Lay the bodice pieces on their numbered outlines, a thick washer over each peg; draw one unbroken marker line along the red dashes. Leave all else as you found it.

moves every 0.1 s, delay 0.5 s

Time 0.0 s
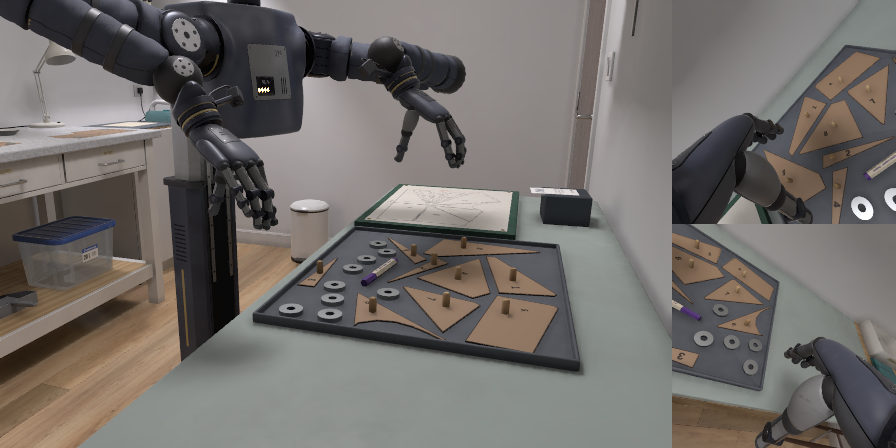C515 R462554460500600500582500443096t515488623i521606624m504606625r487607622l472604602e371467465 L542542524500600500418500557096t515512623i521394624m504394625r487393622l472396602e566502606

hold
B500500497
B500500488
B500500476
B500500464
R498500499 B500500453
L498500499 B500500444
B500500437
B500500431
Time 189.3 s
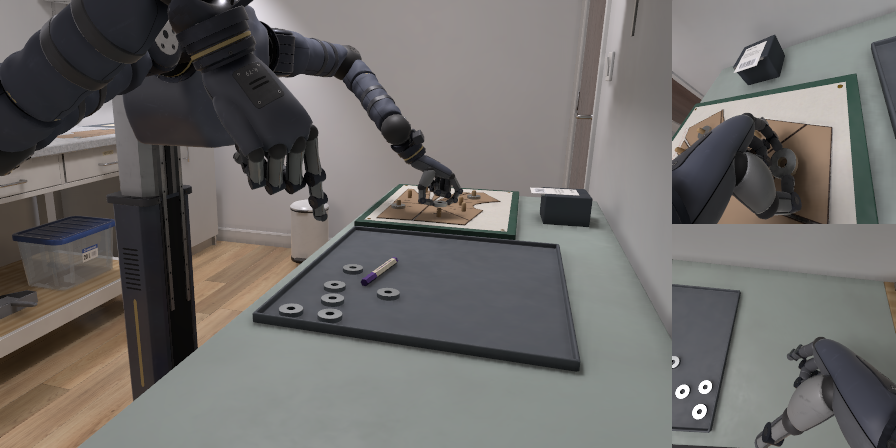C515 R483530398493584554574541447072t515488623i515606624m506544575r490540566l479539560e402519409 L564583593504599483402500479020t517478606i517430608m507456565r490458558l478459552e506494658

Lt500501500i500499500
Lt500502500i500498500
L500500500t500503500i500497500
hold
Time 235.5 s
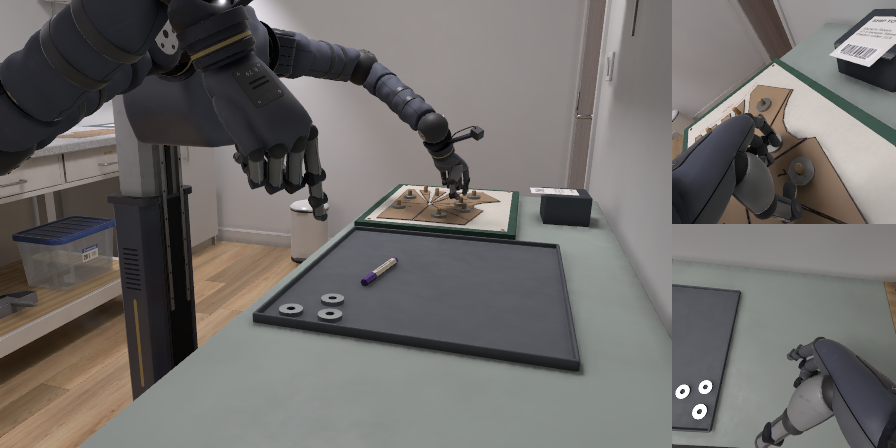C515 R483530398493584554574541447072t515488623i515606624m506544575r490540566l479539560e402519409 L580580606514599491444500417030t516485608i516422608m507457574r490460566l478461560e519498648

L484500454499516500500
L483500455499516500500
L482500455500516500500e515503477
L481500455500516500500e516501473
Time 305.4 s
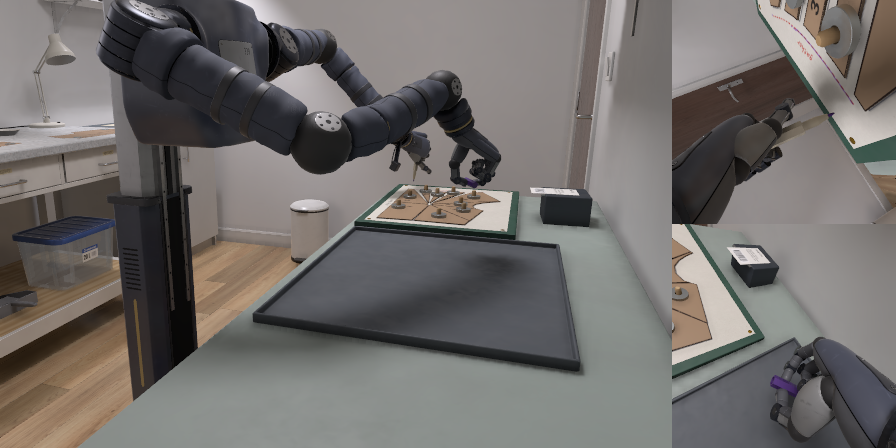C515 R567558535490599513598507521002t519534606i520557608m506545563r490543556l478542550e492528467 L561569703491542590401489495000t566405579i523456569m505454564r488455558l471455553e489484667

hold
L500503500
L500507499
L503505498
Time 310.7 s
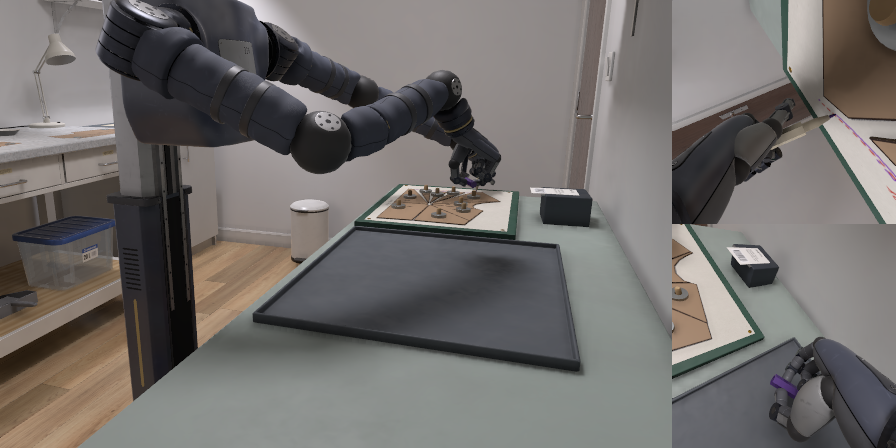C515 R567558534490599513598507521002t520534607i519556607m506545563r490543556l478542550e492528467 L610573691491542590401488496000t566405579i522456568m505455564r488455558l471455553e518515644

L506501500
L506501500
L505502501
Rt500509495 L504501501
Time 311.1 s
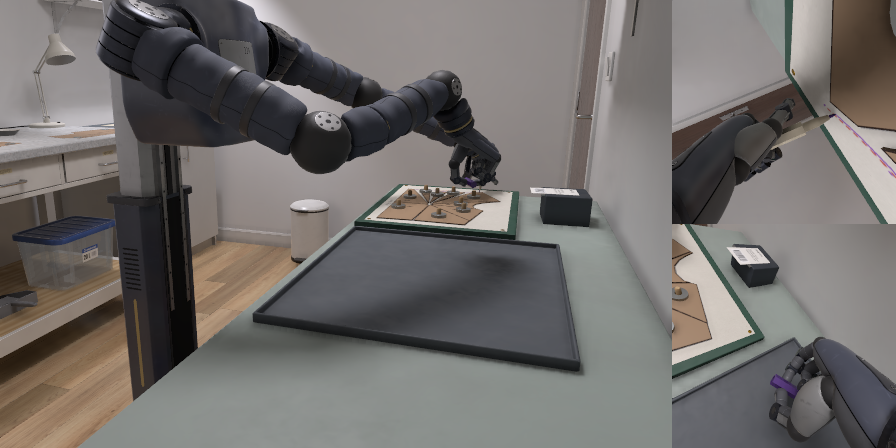C515 R567558534490599513598507521002t520534607i519556607m506545563r490543556l478542550e492528467 L612573692491542590401488496000t566405579i522456568m505455564r488455558l471455553e520516642

L504501501
L504500501
L502491500
L500482500
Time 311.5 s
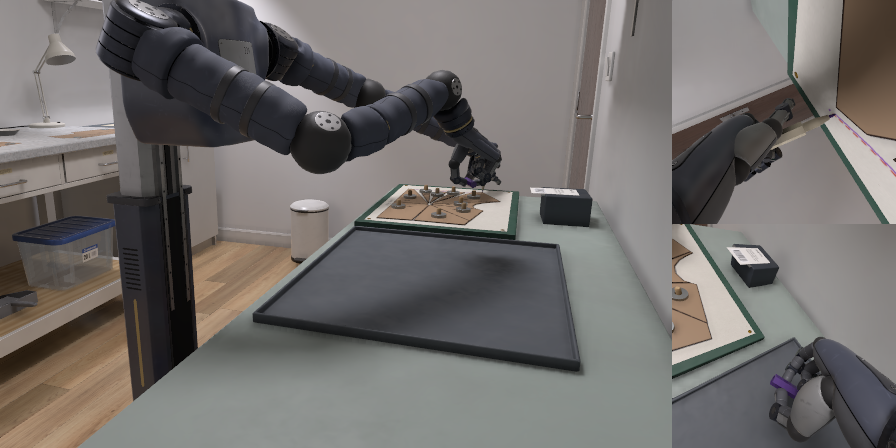C515 R567558534490599513598507521002t520534607i519556607m506545563r490543556l478542550e492528467 L614573692491542590401488496000t566405579i522456568m505455564r488455558l471455553e522517639

L499484501
Lm500499497r500499498
hold
hold
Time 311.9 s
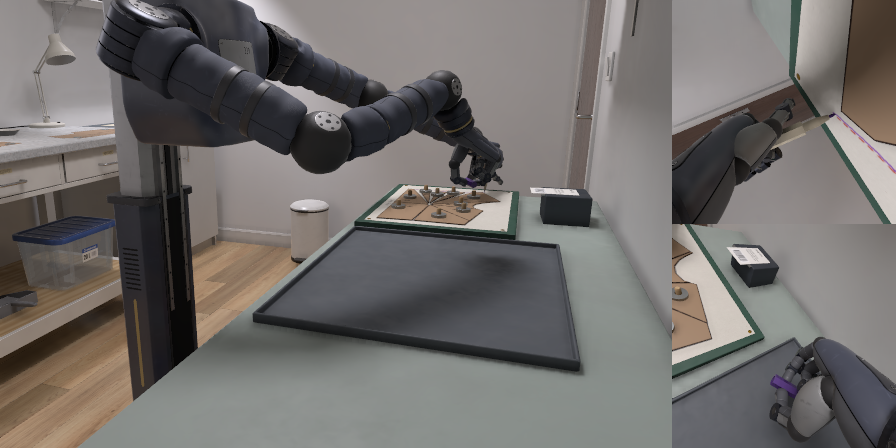C515 R567559534490599513598507521002t519534606i519556607m506545563r490543556l478542550e492528467 L616572691491542590401488496000t566405579i522456568m505455564r488455558l471455553e523517638

hold
hold
hold
L499500501
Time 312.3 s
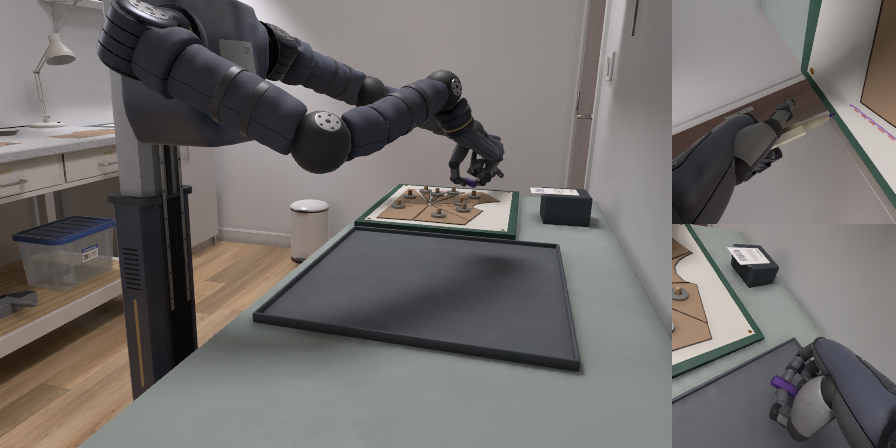C515 R567558534490599513598507521002t519534606i519556607m506545563r490543556l478542550e492528467 L615568692491542590401489495000t566405579i522456568m505455564r488455558l471455553e522515640

hold
hold
hold
L500494500
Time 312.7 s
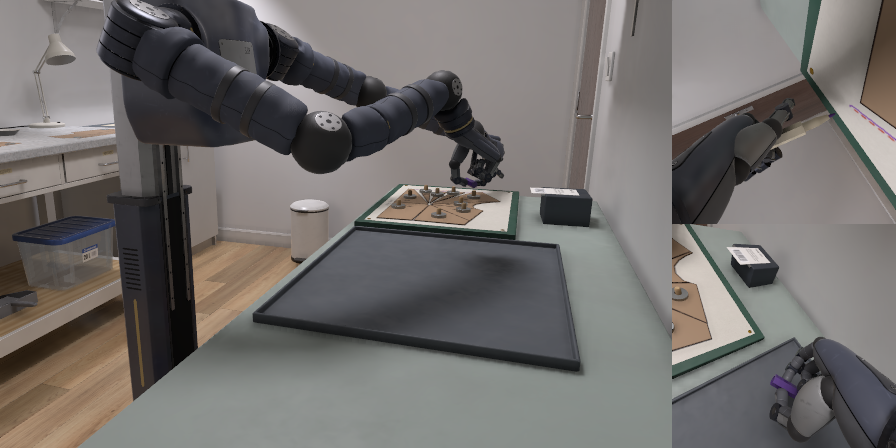C515 R567558535490599513598507521002t519534606i519556607m506545563r490543556l478542550e492528467 L615568692491542590401489495000t566405579i522456568m505455564r488455558l471455553e522515640

L500488499
L499483499
L498481498499500499500
L496485490497501497500
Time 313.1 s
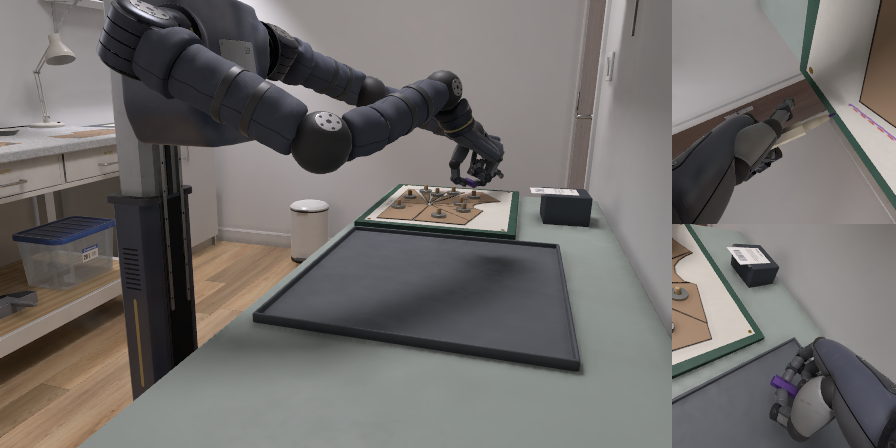C515 R567558535490599513598507521002t519534606i519556607m506545563r490543556l478542550e492528467 L615568692491542590401489495000t566405579i522456568m505455564r488455558l471455553e522515640

L492490479494502494500
L486493467491504491500i500499499m500500499r500499500l500500501
L482494459489505489500
L480494454488505487500
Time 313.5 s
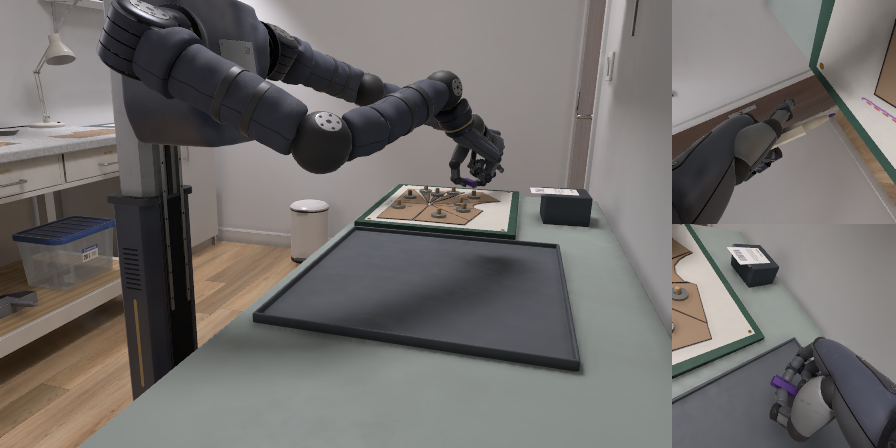C515 R567558535490599513598507521002t519534606i519556607m506545563r490543556l478542550e492528467 L615562692491542590401489496000t566405579i522456568m505455564r488455558l471455553e520512644

L480495453487505487500m500499499
L480497454487506487500i500500495m500499496r500499496l499500498
Rt499509495 L481497454487506487500
L480498454487505487500
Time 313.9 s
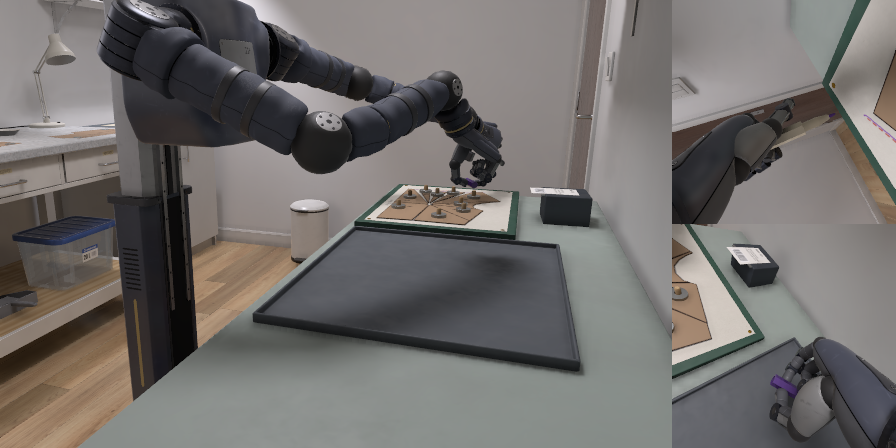C515 R567559535490599513598507521002t519534606i519556607m506545563r490543556l478542550e492528467 L610559678503553585400502502000t566405579i522456569m505455565r488455559l471455554e510506654

L480498454487505487500m500499496
L481499454487506487500
L481500454487506487500
L480501454487505488500
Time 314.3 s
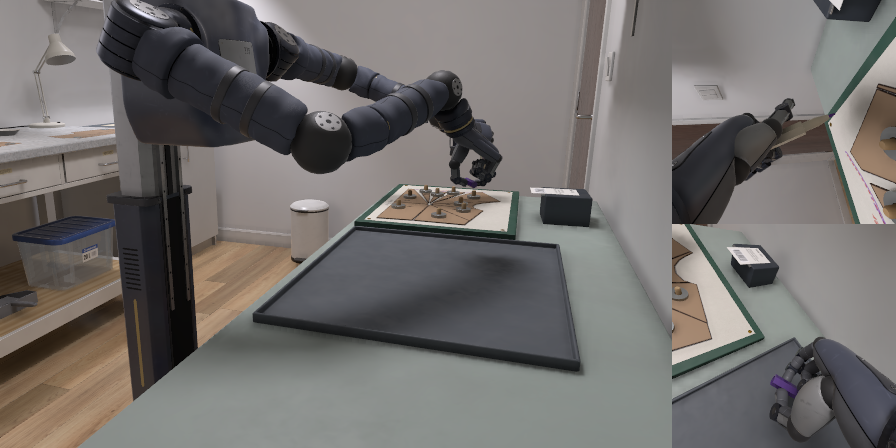C515 R567558535490599513598507521002t519534606i519556607m506545563r490543556l478542550e492528467 L602557657522566572403523509000t566405579i522456568m505455564r488455558l470455553e502500661

L480502454487505488500
L481503454487506487500
L481503455487506487500e507511495
L481503455488506487500
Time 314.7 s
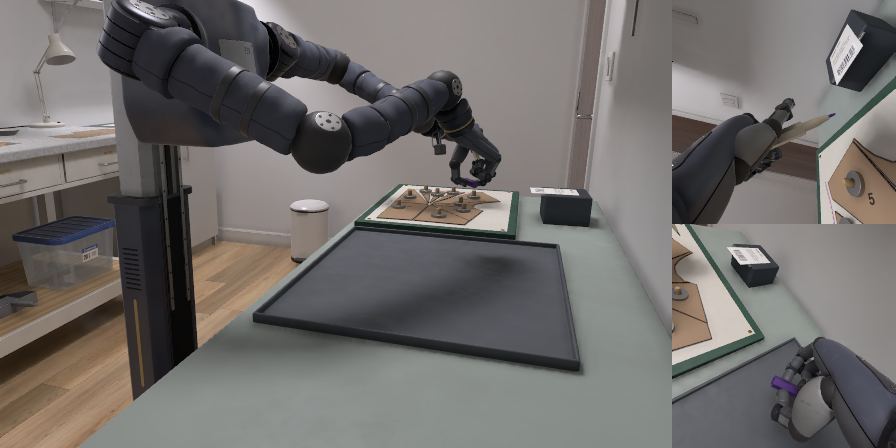C515 R567558535490599513598507521002t518534606i519556607m506545563r490543556l478542550e492528467 L594557637541572555410543510000t566405579i522456568m505455564r488455558l470456552e498497663

L482503454488506487500
L481506454487506487500
L481506455487505487500
L481506455488505487500
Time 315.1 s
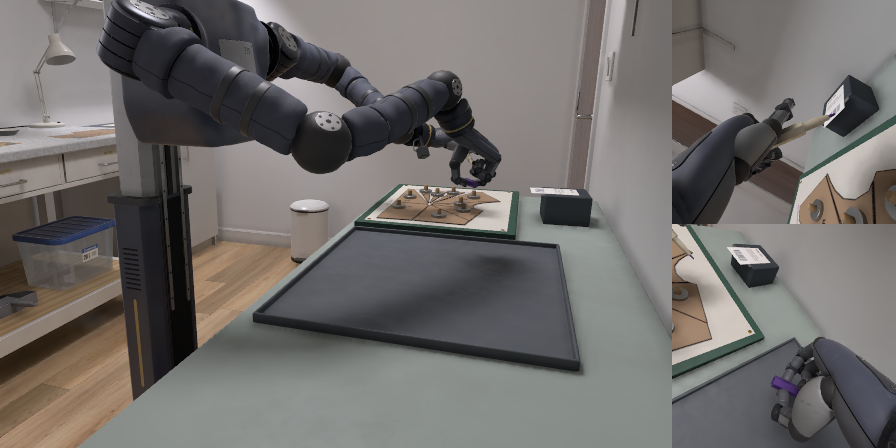C515 R567558535490599513598507521002t518534606i519556607m506545563r490543556l478542550e492528467 L586558616559572536421561507000t566405579i522456568m505455564r488455558l470456552e500501662

L482506455488506487500
L484507455489506488500e509536476
L487507457490505490500e510534473
L496505461493503493500i500499499m500499499r499500500l501500501e509529474
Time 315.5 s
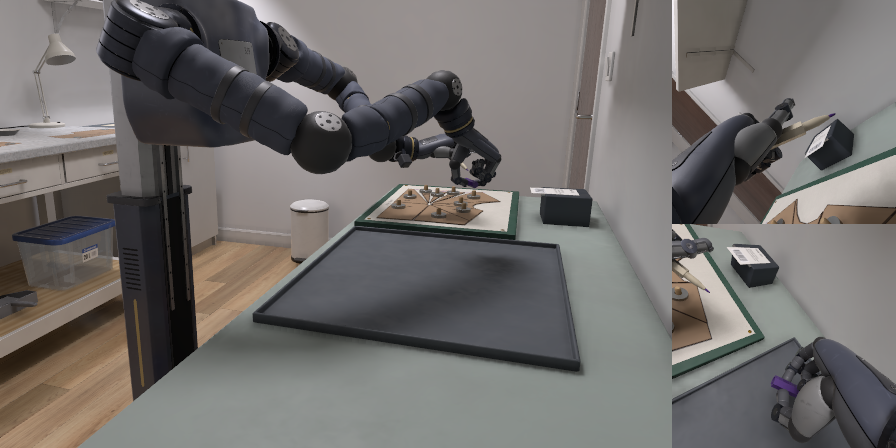C515 R567558535490599513598507521002t518534606i519556607m506545563r490543556l478542550e492528467 L578559595575564517435576500000t566405579i522456568m505455564r488455558l470456552e504512657

L503503467497501496500i500499497m500499497r500499498l500499499e508523476
L505501477e507514482
L503501486
L502500494
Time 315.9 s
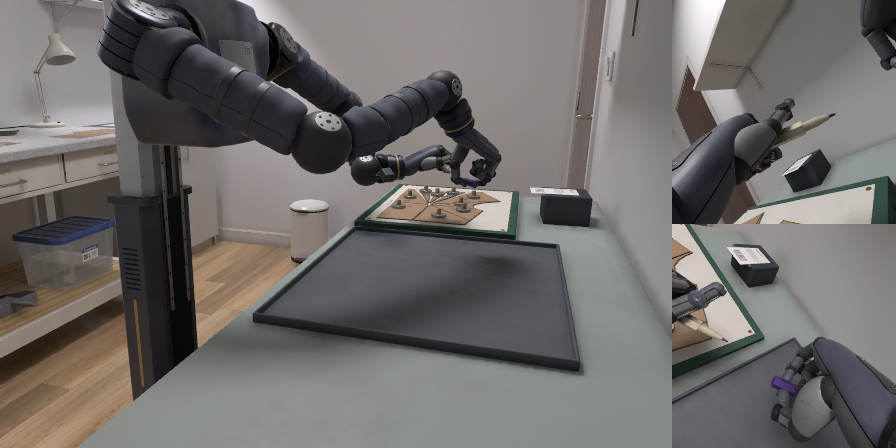C515 R567558535490599513598507521002t518534606i519556607m506545563r490543556l478542550e492528467 L571561575586551501450586490000t566405579i522456568m505455564r488455558l470456552e507528646

hold
L500500500
hold
hold
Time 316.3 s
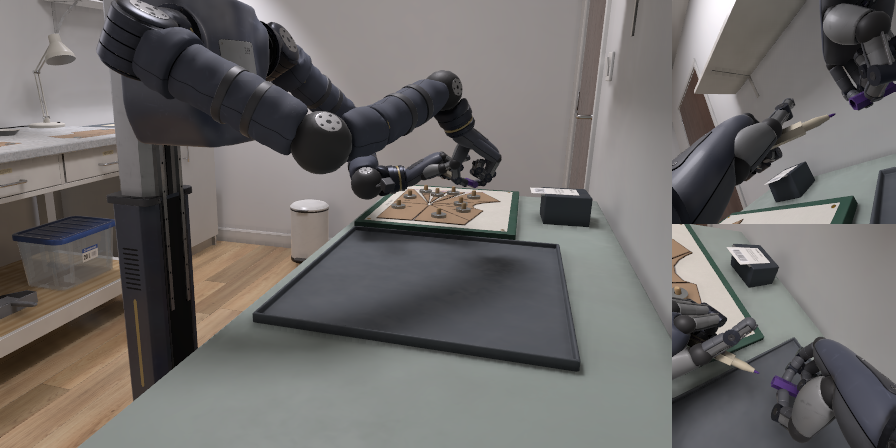C515 R567558534490599513598507521002t518534606i519556607m506545563r490543556l478542550e492528467 L572562564588548499453587488000t566405579i522456569m505455564r488455558l470455552e510535638

hold
R500500503502497501500
R499500506505495502500e501497498
R499500507505495502500e502495497
R500500507504495501500e502495498
R499500510503493500500e504494501
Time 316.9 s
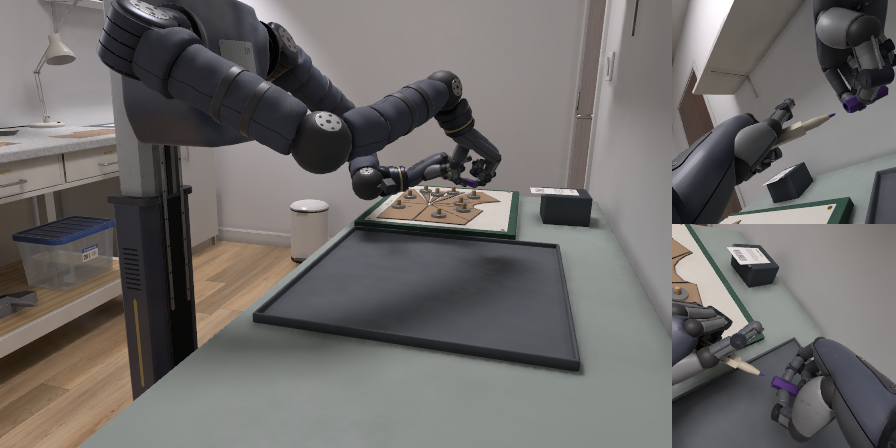C515 R567558535490599513598507521002t518534606i519556607m506545563r490543556l478542550e492528467 L572562564588548499452587488000t566405579i522456569m505455564r488455558l470455552e510536638

R499499512502492500500e504492502
R498499511501494500500e504493503
R498500509500496500500e504493503
R498499506e504493501
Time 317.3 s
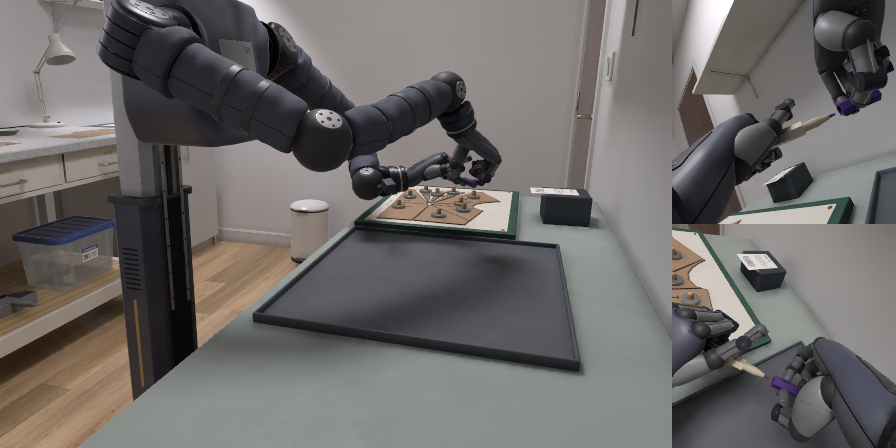C515 R567559537486597518596508528002t518534606i519557607m506545563r490543556l478542550e493526467 L572562564588548499452587488000t566405579i522456569m505455564r488455558l470455552e510536638

R498499504e502494498
R497499502500502500500e502495497
R496499502500504500500e501494495
R496499503500509500500e502492496
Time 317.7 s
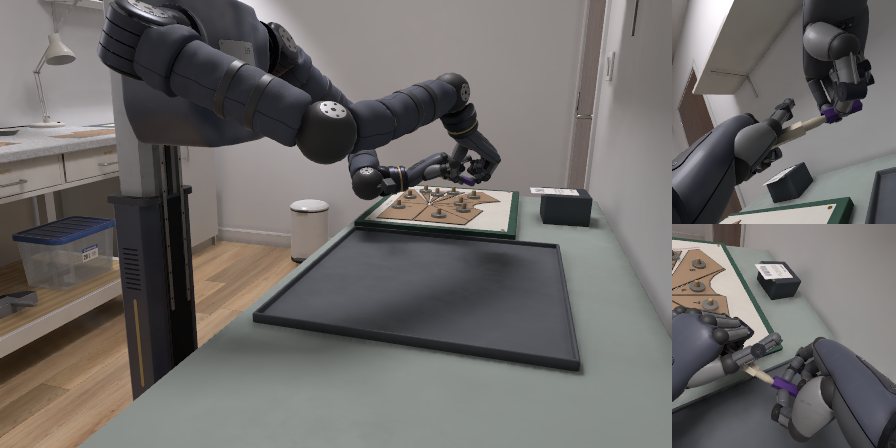C515 R566559542485597519593508537002t517534606i519556607m506545563r490543556l478542550e495523468 L572562564588548499452587488000t566405579i522456569m505455564r488455558l470455552e510536638

R497499503499513500500e503490498
R498499503499509500500
hold
R500500500
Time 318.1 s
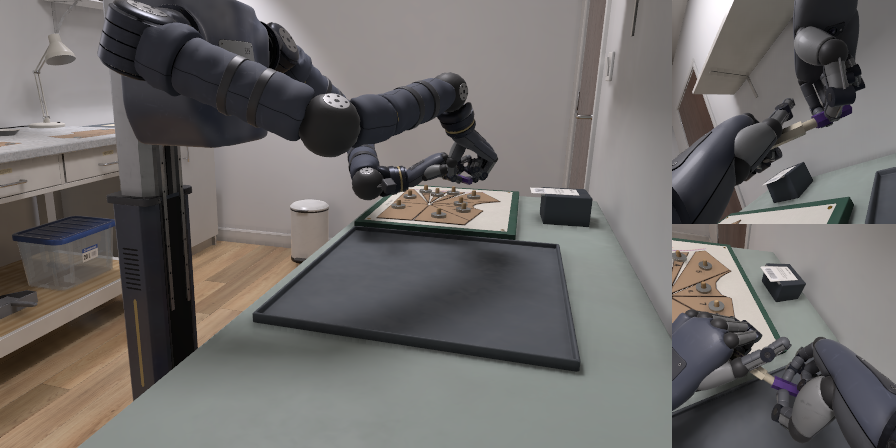C515 R566558544485597519593508536002t517534606i519557607m506545563r490543556l478542550e496520467 L572562564588548499452587488000t566405579i522456569m505455564r488455558l470455552e510536638

Li500499499m500499500r499500500l500500501
R500500500t502509496 Li500499497m500499497r500499498l500500499
R498499505e502495501
R496499510e504492503
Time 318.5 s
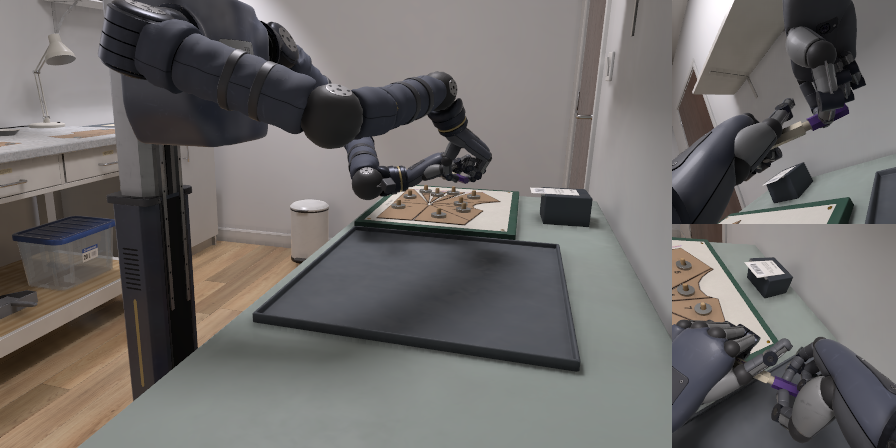C515 R565558545487597520597508523002t517534606i519557607m506545563r490543556l478542550e496518466 L572562564588548498452587488000t566405579i522456569m505455564r488455558l470455552e510535638

R496499511e504491504
R495499513e504492506 Li500499499m500499499r500499500l500500501
R496498511
hold
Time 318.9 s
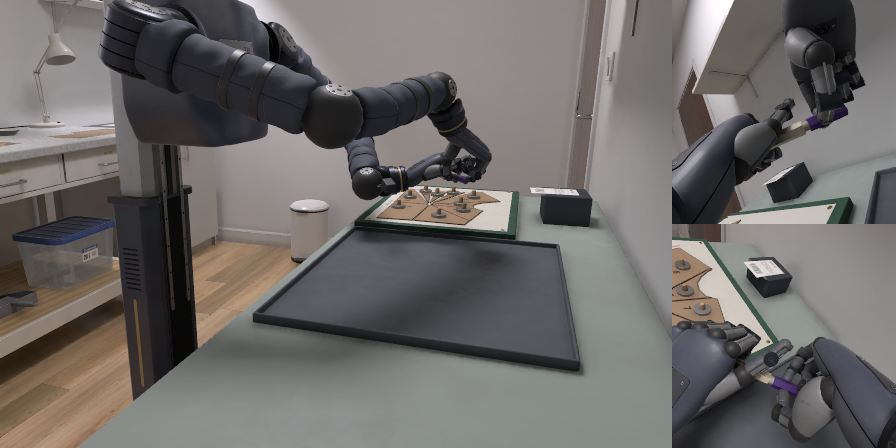C515 R565558545487597520597508523002t518534606i519557607m506545563r490543556l478542550e497517467 L572562564588548499452587488000t566405579i522456569m505454564r488455558l470455552e510535638

Ri502491495 Lm500499499
Li501500495m500499495r500499496l500499498
R499500501
R500500496e501494495
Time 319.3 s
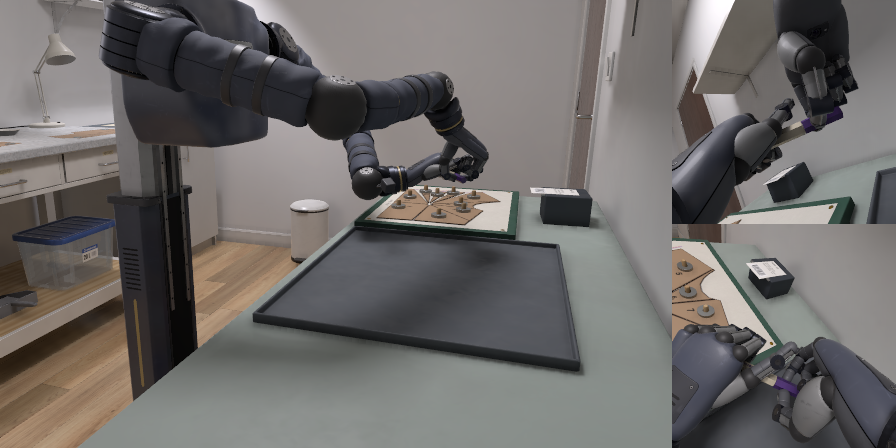C515 R564558548487597520597508523001t516535606i518557608m506545563r490543556l478542550e498514468 L572562565588548498452587488000t565404579i522456569m505454564r488455559l470456553e510535639

R502501490e501489490 Lm500499497
R503500491 Li500498502m500500503r500500504l501502503
L500500501500500500500i500493511m500494515r500499515l501499515
L500500502i500488516m500488526r500491528l500495521
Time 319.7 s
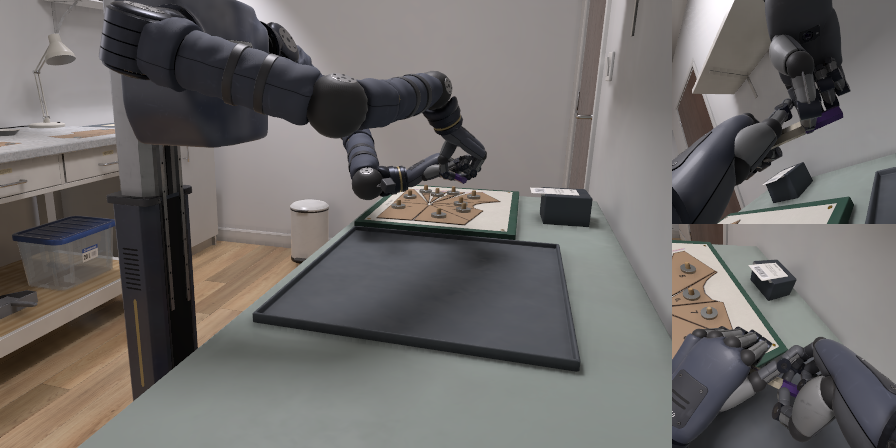C515 R563558549487597520597508523000t517536605i519556607m506545563r490543556l478542550e498514468 L572562564588548498452587488000t565404579i522456569m505454564r488455558l470455552e510535638

R501500497 Li500490514m500487524r500491521
Li500494508m500491512r500493512l500496508
Li500496504m500496504r500495505l500497504
Li500497502
